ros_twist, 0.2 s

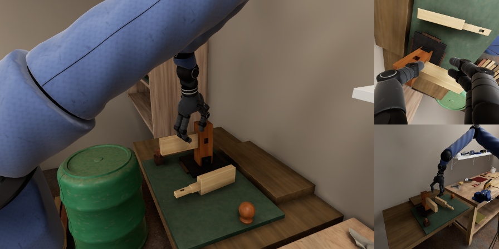R 708 -25 217, 21 12 -97, -98 6 -21, 58, tips 0 -41 176, 15 39 178, -15 39 178. Base. Camera 104 -658 606, 62 69 -38, 74 -68 -2

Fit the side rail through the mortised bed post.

twist: {linear: {x: 0.003, y: -0.072, z: -0.047}, angular: {x: -0.20, y: 0.14, z: 1.02}}
gripper: {position: 0.058}
thumb: {thumb_x: 0.000, thumb_y: 0.000, thumb_z: 0.000}
index: {index_x: 0.000, index_y: 0.000, index_z: 0.000}
middle: {middle_x: 0.000, middle_y: 0.000, middle_z: 0.000}
cmd_vel: {linear: {x: 0.000, y: 0.000}, angular: {z: 0.00}}
